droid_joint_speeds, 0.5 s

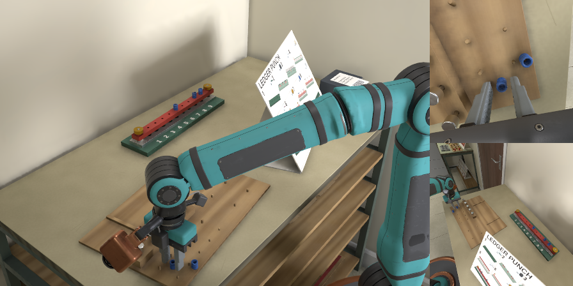R joints -50 0 109 0 71 -44, 435 440 31, -1 0 -100, -100 -7 1, 28. Base. Camera -143 1001 878, 53 -65 -55, -78 -63 0

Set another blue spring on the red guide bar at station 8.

[0.00, -0.01, 0.01, 0.00, -0.01, 0.00, 1.00, 0.000, 0.000, 0.000]
